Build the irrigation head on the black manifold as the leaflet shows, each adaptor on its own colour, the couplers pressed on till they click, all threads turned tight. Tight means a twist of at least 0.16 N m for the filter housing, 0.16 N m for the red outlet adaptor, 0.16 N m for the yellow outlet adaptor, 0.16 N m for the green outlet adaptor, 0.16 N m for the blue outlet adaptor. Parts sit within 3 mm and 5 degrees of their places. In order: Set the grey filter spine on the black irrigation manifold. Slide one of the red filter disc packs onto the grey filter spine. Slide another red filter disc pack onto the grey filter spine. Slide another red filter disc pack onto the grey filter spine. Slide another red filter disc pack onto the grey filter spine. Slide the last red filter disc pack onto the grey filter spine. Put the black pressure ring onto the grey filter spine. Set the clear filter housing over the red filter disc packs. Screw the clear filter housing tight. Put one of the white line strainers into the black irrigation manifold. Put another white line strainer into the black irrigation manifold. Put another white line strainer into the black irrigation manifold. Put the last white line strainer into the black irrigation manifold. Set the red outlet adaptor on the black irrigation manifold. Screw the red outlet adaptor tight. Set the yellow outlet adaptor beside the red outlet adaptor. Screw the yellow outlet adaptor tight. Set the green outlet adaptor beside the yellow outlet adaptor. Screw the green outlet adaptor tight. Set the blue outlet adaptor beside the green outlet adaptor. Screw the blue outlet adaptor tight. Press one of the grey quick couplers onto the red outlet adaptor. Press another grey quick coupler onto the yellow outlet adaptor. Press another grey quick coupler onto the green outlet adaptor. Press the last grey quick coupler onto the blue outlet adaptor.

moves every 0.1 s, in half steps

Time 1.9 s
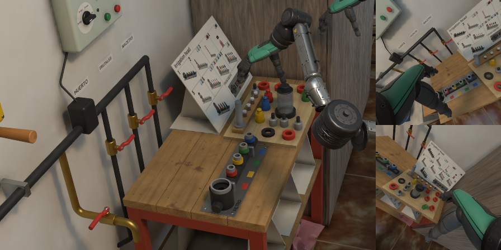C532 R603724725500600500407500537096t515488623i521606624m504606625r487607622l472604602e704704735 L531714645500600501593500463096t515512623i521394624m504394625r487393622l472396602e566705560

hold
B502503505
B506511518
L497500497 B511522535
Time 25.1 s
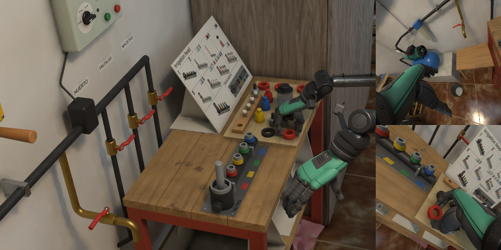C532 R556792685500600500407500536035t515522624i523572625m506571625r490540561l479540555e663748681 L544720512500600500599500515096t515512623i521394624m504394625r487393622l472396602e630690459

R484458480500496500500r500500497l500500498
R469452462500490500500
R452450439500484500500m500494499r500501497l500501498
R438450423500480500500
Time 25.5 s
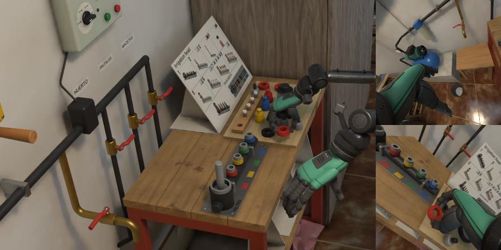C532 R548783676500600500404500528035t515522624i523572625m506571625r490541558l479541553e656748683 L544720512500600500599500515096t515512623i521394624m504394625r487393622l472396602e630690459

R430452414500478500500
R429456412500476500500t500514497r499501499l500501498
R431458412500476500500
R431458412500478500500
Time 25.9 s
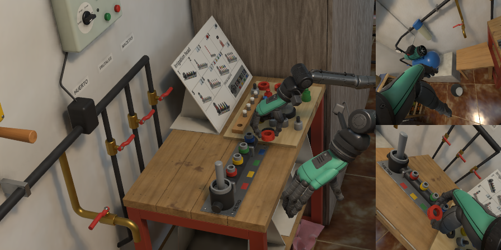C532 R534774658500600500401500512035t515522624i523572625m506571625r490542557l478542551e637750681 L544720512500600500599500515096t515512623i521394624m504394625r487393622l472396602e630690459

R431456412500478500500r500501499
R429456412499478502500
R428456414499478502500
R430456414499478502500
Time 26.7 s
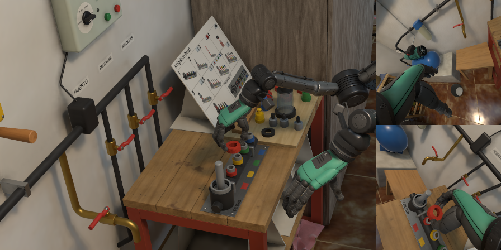C532 R504757622501600501402501480035t514522624i523572625m506571625r490542556l478542550e598742663 L544720512500600500599500515096t515512623i521394624m504394625r487393622l472396602e630690459

R439472426499482502500
R452484439499486502500t502513498r500501500
R469502462499490502500e478480479
R485516482e494494500
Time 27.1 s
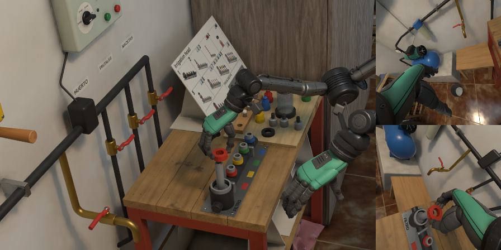C532 R495755610501600501404501471035t515522624i523572625m506571625r490543556l478542550e588734654 L544721512500600500599500515096t515512623i521394624m504394625r487393622l472396602e630690459

R496516499e502502507
hold
R500500500
hold
hold
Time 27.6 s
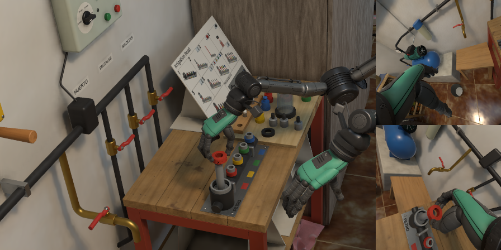C532 R495757610500600501404500471035t515522624i523572625m506571625r490543556l478542550e588734654 L544720512500600500599500515096t515512623i521394624m504394625r487393622l472396602e630691459

R496504501
R494508500
R494512500
R498514499
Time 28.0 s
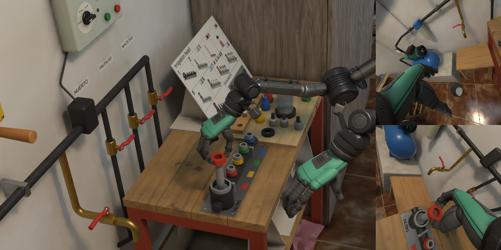C532 R494758610500600501404500471035t515522624i523572625m506571625r490543556l478542550e588734654 L544720512500600500599500515096t515512623i521394624m504394625r487393622l472396602e630691459

R500520500
R500526500
R500538500
R500550500499500502500
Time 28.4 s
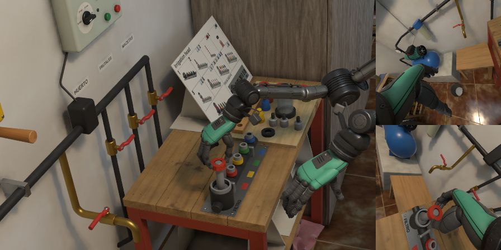C532 R494764610500600501404500471035t515522624i523572625m506571625r490543556l478542550e589736654 L544720512500600500599500515096t515512623i521394624m504394625r487393622l472396602e630691459

R499560502
R499562502
R500550500
R500536500e504500508
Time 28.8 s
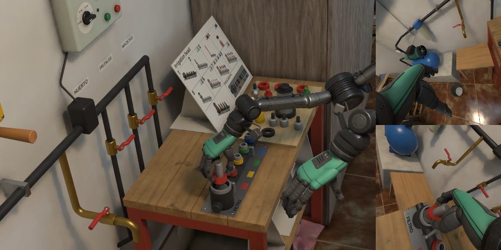C532 R494776610500600500404500471035t515522624i523572625m506571625r490543556l478542550e592739653 L544720512500600500599500515096t515512623i521394624m504394625r487393622l472396602e630691459

R500522500e498494512
R499516502e498494512
hold
R500504500
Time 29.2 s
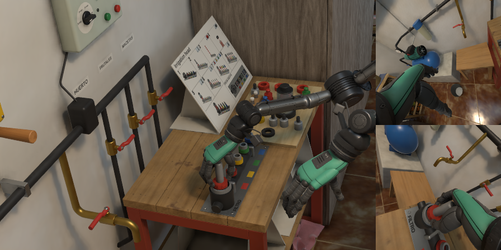C532 R494780610500600501404500471035t515522624i523572625m506571625r490543556l478542550e592738655 L544720512500600500599500515096t515512623i521394624m504394625r487393622l472396602e630690459

R500500500
hold
Rt500511498i500495499m500496499
R500498500t500504500i500498500m500498500
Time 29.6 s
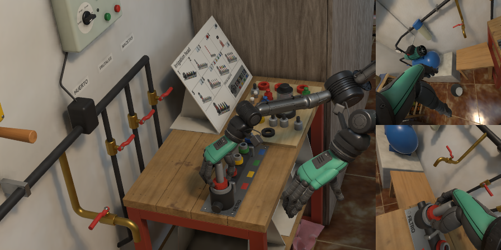C532 R494780610499600500404500471035t515521624i524572625m506571625r490543556l478542550e592738655 L544720512500600500599500515096t515512623i521394624m504394625r487393622l472396602e630690459

Rt500499500i500501500m500501500
Rt500499500m500501500
R500496500t500498500i500502500m500502500
R500482500t500498500i500503500m500503500
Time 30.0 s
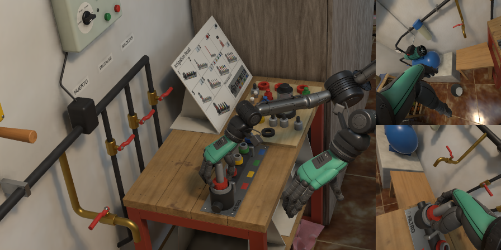C532 R494780610499600500404500471039t515519625i524573625m507572625r490543556l478542550e592738655 L544720512500600500599500515096t515512623i521394624m504394625r487393622l472396602e630690459

R500466500t500495500i500506500m500506500r500499501l500499501
R502444501t500494500i500506500m500507500r500500503l501497503
R503424503r500499504l500499504
R507400511501504498500i500502500m500503500r500499503l500499503
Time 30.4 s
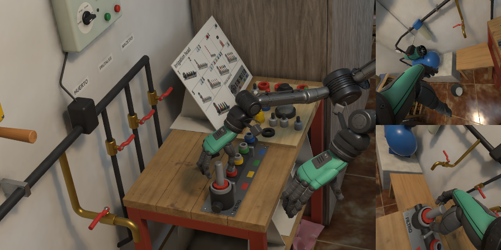C532 R494769611499600500404499471051t515514625i524580625m507580626r490542559l478540553e590736656 L544720512500600500599500515096t515512623i521394624m504394625r487393622l472396602e630690459

R514390522501508498500i500501500r500497504l500499505
R528402552498514499500r500498504
R543430583498520499500l501500504
R553466603499524497500r500500502l501500502
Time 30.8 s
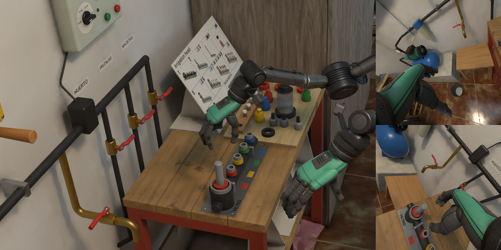C532 R498751618499600500402499478053t515513625i524580625m507581626r490540563l478539558e591734663 L544721512500600500599500515096t515512623i521394624m504394625r487393622l472396602e630690459

R558490613501526498500r500500502
R559506616501526498500l500500501
R559508616501526498500
R559510616499526497500
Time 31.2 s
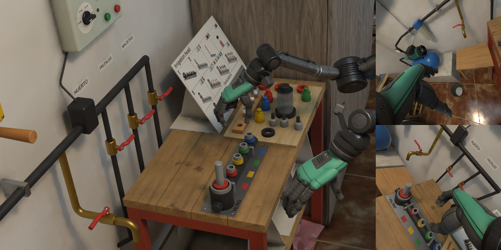C532 R511749643499600500400499499053t515513625i524580625m507581626r490540565l479539560e603738677 L544720512500600500599500515096t515512623i521394624m504394625r487393622l472396602e630690459

R559508616499526497500
R559510616501526498500r500500501
R559508616501526498500e577492559
R559510616501524498500
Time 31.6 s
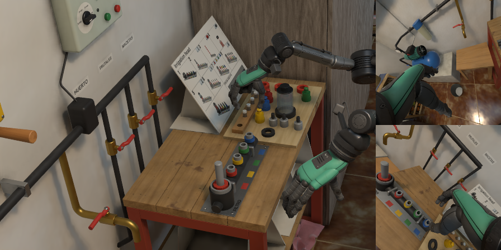C532 R523750667499600500401499517053t515513625i524580625m507581626r490540566l479539560e619738689 L544720512500600500599500515096t515512623i521394624m504394625r487393622l472396602e630690459

R557508617501524498500
R557508615501526498500
R559508616501526498500
R559508616500526500500
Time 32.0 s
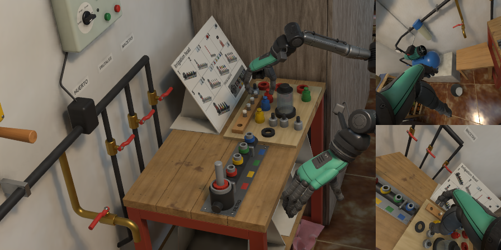C532 R535751691499600500406500534053t515513625i524580625m507581626r490540566l479539560e635736697 L544720512500600500599500515096t515512623i521394624m504394625r487393622l472396602e630691459

R558508618500526500500
R559508616501526498500
R557510615501526498500
R557510617501526498500
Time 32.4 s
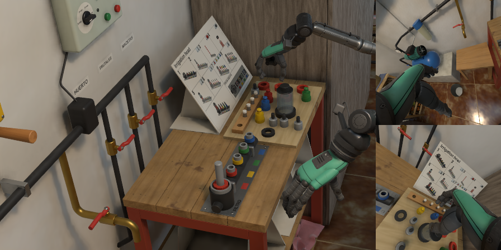C532 R547753714499600500414499550053t515513625i524580625m507581626r490540566l479539560e646737697 L544720512500600500599500515096t515512623i521394624m504394625r487393622l472396602e630691459

R558512618501526498500
R559520616501526498500
R555534608500526500500
R543564589500526500500
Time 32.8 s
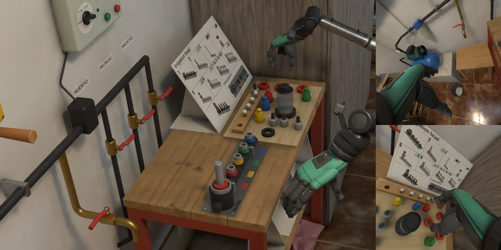C532 R559756737499600499424500565053t515513625i524580625m507581626r490540566l479539560e652738696 L544720512500600500599500515096t515512623i521394624m504394625r487393622l472396602e630691459

R532590566501524498500
R517596536503516499500
R507584515
R501564503
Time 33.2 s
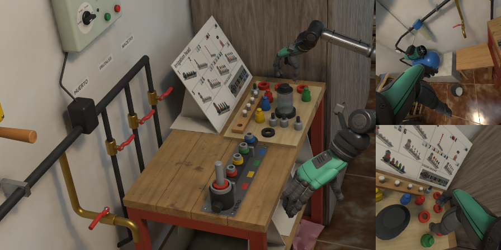C532 R563774747500600500432500573053t515513625i524580625m507581626r490540566l479539560e654742691 L544720512500600500599500515096t515512623i521394624m504394625r487393622l472396602e630691459

R500542500
R500520500
R500508500500500500500
hold
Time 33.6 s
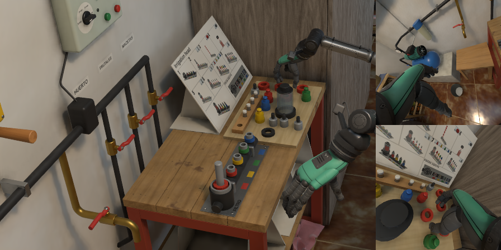C532 R563780747500600500432500573053t515513625i524580625m507581626r490540566l479539560e654743690 L544720512500600500599500515096t515512623i521394624m504394625r487393622l472396602e630691459

L500500500
R500502500
R498518499
R496538499
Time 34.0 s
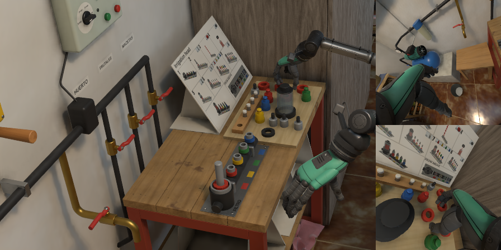C532 R563782747500600500432500573053t515513625i524580625m507581626r490540566l479539560e654743690 L544720512500600500599500515096t515512623i521394624m504394625r487393622l472396602e630691459

R496552499
R498556499
R500544500
R500530500
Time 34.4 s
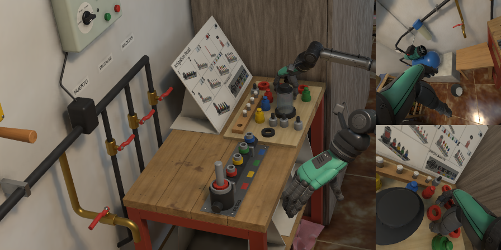C532 R563792746500600500432500573053t515513625i524580625m507581626r490540566l479539560e653745687 L544720512500600500599500515096t515512623i521394624m504394625r487393622l472396602e630691459

hold
R500504500
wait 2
R500500500t500506500i500494500m500494500
R500502500t500511500i500489500m500488500
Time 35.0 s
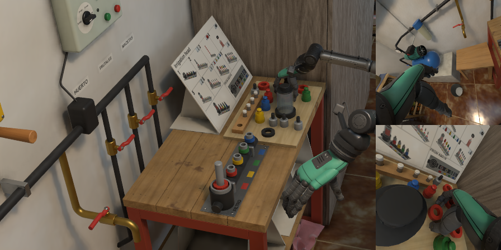C532 R563794746500600500432500573047t515515625i524577625m507578626r490540566l479539560e653746687 L544720512500600500599500515096t515512623i521394624m504394625r487393622l472396602e630691459

Rt500512500i500488500m500488500
Rt500510500i500495500m500494500
Rt500502499i499500500m500498499
Rt501508498i499498499m500496498r500501498l500500498
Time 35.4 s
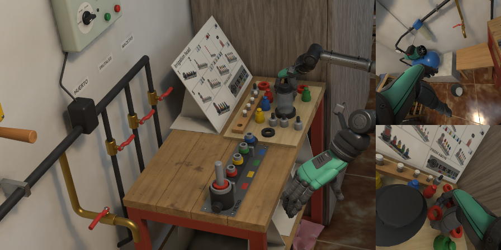C532 R563794746500600500432500573037t515520625i524572626m507572626r490540566l479539560e653746687 L544720512500600500599500515096t515512623i521394624m504394625r487393622l472396602e630691459

Rt501513496i499494498m499493497r500500497l501500497
R502498501t501515497i500493499r500500497
R502484501t501515497i500492499m500492498r500500497l501501497
R500468500m500492498r500500497
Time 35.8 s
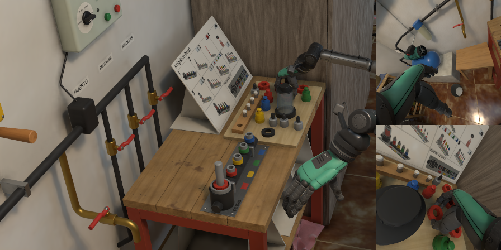C532 R563792747500600500432500573035t515521624i524571626m506571625r490540562l479540556e653746687 L544720512500600500599500515096t515512623i521394624m504394625r487393622l472396602e630691459

R500444500r500500497l500500498
R501424498r500500497l500500498
R498400493500498500500e503476527
R492386480500492500500m500493498r500501497l500501498
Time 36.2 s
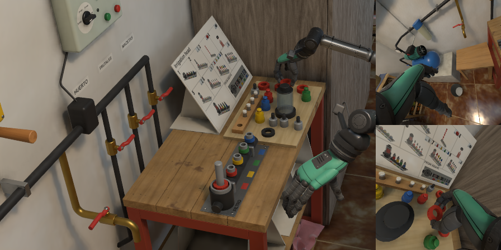C532 R562775746500600501431499573035t515521624i524571626m506570625r490540559l479540554e654743690 L544720512500600500599500515096t515512623i521394624m504394625r487393622l472396602e630691459

R479394452500484500500
R464416426498478499500
R453446403499474497500r499501498l500501498
R446470392500474500500
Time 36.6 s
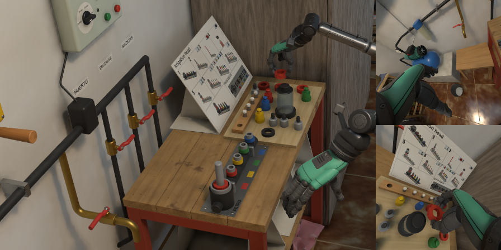C532 R555760730500600501421500561035t515521624i524571626m506570625r490541557l478541552e652739694 L544720512500600500599500515096t515512623i521394624m504394625r487393622l472396602e630691459

R443486385500474500500
R443490385498474499500i498492498r500502499
R445490385498474499500
R444490387500472500500
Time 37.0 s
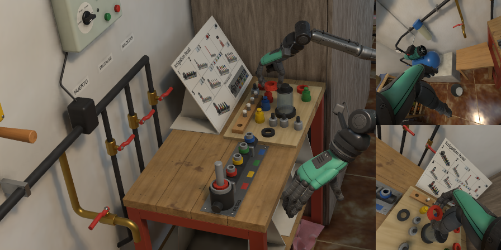C532 R544758709500600501412500548035t515521624i524571625m506570625r490543556l478541551e645739695 L544720512500600500599500515096t515512623i521394624m504394625r487393622l472396602e630691459

R442490387499472502500
R443492385497474501500
R445492385497474501500
R445492385500474500500
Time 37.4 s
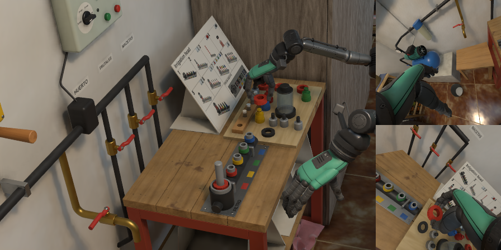C532 R531756683500600501404500528035t515521624i524571625m506570625r490543556l478541551e633739694 L544720512500600500599500515096t515512623i521394624m504394625r487393622l472396602e630691459

R442490387499474502500
R442490387499474502500
R443492385497474501500
R443492385500474500500
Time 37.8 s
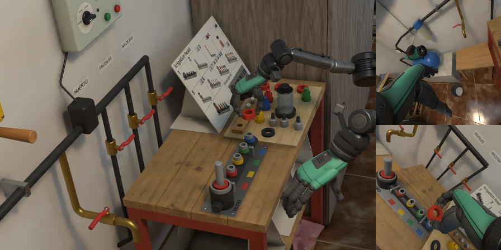C532 R519755659501600500401501510035t515521624i524571625m506570625r490543556l478541551e617740686 L544720512500600500599500515096t515512623i521394624m504394625r487393622l472396602e630691459

R443490385499474502500
R443490385499474502500
R443490385499472502500
R442490387499472502500
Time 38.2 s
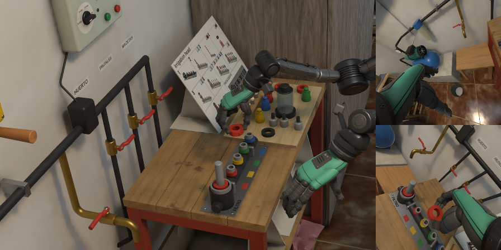C532 R507753636500600501400501491035t515521624i524571625m506570625r490543556l478541551e602739675 L544720512500600500599500515096t515512623i521394624m504394625r487393622l472396602e630691459

R444492387499474502500
R445496390499476502500
R451502403499478502500
R461508423499482502500
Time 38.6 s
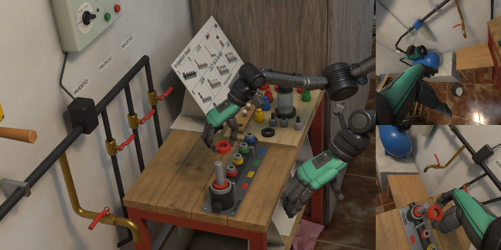C532 R497753615501600501403501474035t515521624i524571625m506570625r490543556l478541551e590734661 L544721512500600500599500515096t515512623i521394624m504394625r487393622l472396602e630691459

R476516453
R489522477497496501500
hold
R501508498
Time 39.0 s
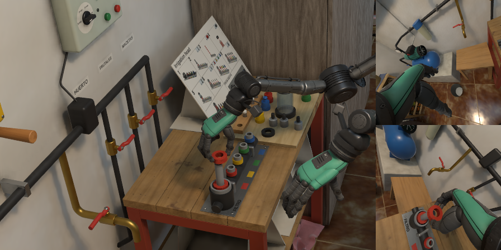C532 R495756610500600500404500471035t515521624i524571625m506570625r490543556l478541551e588733656 L544720512500600500599500515096t515512623i521394624m504394625r487393622l472396602e630691459

hold
hold
R496504501
R491510501
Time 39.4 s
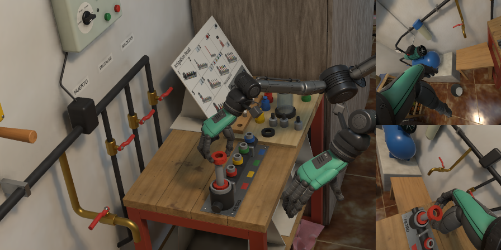C532 R494757610500600500404500471035t515521624i524571625m506570625r490543556l478541551e588733656 L544720512500600500599500515096t515512623i521394624m504394625r487393622l472396602e630691459

R494514500
R498516499
R500520500
R500524500
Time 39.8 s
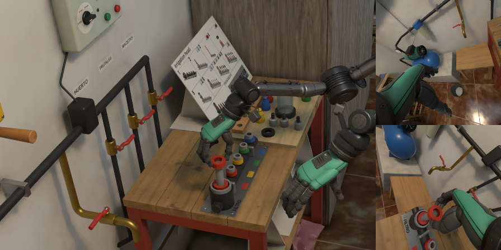C532 R494761610500600500404500471035t515521624i524571625m506570625r490543556l478541551e588734655 L544720512500600500599500515096t515512623i521394624m504394625r487393622l472396602e630691459

R500536500
R500550500
R499558502
R497556501
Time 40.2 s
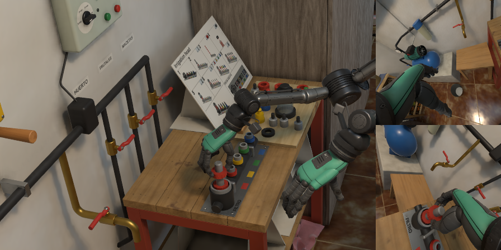C532 R494770610500600500404500471035t515521624i524571625m506570625r490543556l478541551e590736655 L544720512500600500599500515096t515512623i521394624m504394625r487393622l472396602e630691459

R500544500
R500530500
R500520500
R500516500
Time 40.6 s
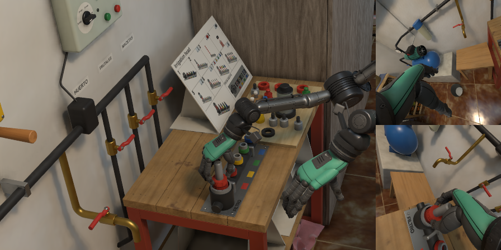C532 R494778610500600500404500471035t515521624i524571625m506570625r490543556l478541551e591738654 L544720512500600500599500515096t515512623i521394624m504394625r487393622l472396602e630691459

R500510500
hold
hold
R500498500t500511498i499494499m500496499
Rt500504500i500498500m500498500
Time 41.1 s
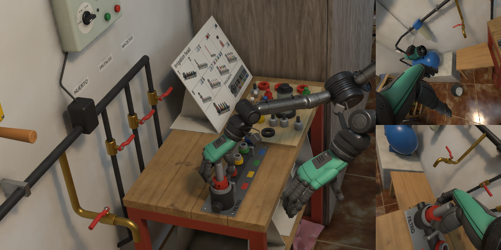C532 R494779610500600500404500471035t515521624i524571625m506570625r490543556l478541551e592738654 L544720512500600500599500515096t515512623i521394624m504394625r487393622l472396602e630691459

R500496500t500499500i500501500m500501500
R500494500t500499500i500501500m500501500
R500482500t500499500i500502500m500502500
R502468501t500498500i500503500m500503500
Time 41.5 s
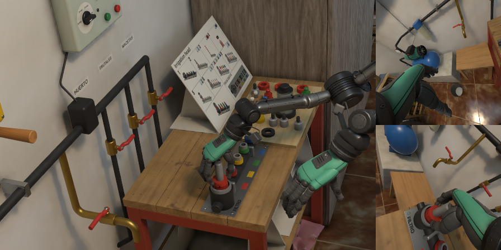C532 R494778610500600500404500471039t514518624i524572625m506572626r490543556l478541551e591738654 L544720512500600500599500515096t515512623i521394624m504394625r487393622l472396602e630691459

R503444503t501495500i500506500m500507500r500499501l500499501
R506424513500502500500t501494500i500507500m500508500r500499502l501497503
R518414540500510500500r500498506l501498505
R534420573500518500500t500498500i500503500r500499504
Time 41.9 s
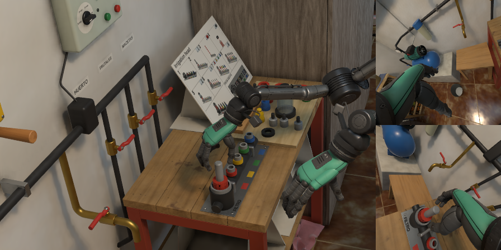C532 R494765612500600500404500472050t515514625i524579625m506579626r490542557l478539553e591736658 L544721512500600500599500515096t515512623i521394624m504394625r487393622l472396602e630691459

R545448601500526500500r500497504
R549476615501528498500r500499505l500501503e546510573
R553498622499530497500
R552502624499530497500l500500503
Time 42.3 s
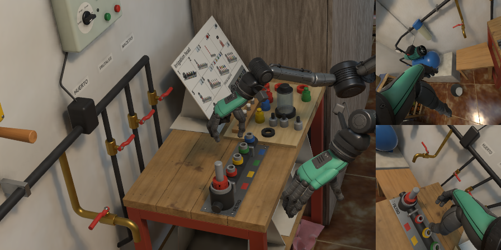C532 R505756636499600500400499493053t515512625i524581625m506581626r490540564l479540558e600738672 L544720512500600500599500515096t515512623i521394624m504394625r487393622l472396602e630690459

R553504622501530498500
R553502622501528498500r500500501
R553504622501528498500
R552504624501530498500
